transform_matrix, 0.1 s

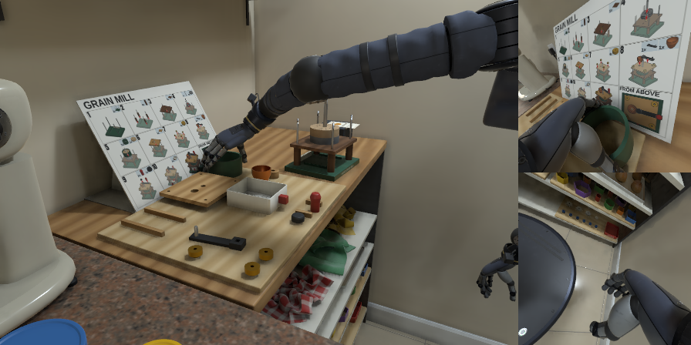R 96 -290 488, -37 0 -93, 93 0 -37, 60, tips 15 9 125, 21 84 126, 4 85 125, -12 85 122, -28 87 109. L 723 343 948, 31 0 -95, -31 -94 -11, 96, tips 14 17 121, 22 -110 122, 4 -107 124, -13 -107 121, -28 -105 102. Camera -155 956 1308, 71 -61 -35, -65 -76 -1
right matrix: 0.002 0.928 -0.372 0.096 1.000 -0.001 0.002 -0.290 0.002 -0.372 -0.928 0.488; gripper: 0.060; thumb: 0.015 0.009 0.125; index: 0.021 0.084 0.126; middle: 0.004 0.085 0.125; ring: -0.012 0.085 0.122; little: -0.028 0.087 0.109
left matrix: 0.898 -0.311 0.313 0.723 -0.328 -0.945 0.004 0.343 0.294 -0.106 -0.950 0.948; gripper: 0.096; thumb: 0.014 0.017 0.121; index: 0.022 -0.110 0.122; middle: 0.004 -0.107 0.124; ring: -0.013 -0.107 0.121; little: -0.028 -0.105 0.102

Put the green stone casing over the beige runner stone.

right matrix: 0.002 0.928 -0.372 0.096 1.000 -0.001 0.002 -0.290 0.001 -0.372 -0.928 0.488; middle: 0.004 0.084 0.125; little: -0.027 0.087 0.109
left gripper: 0.095; thumb: 0.015 0.017 0.121; index: 0.021 -0.108 0.123; middle: 0.004 -0.110 0.124; ring: -0.013 -0.104 0.122; little: -0.028 -0.103 0.103
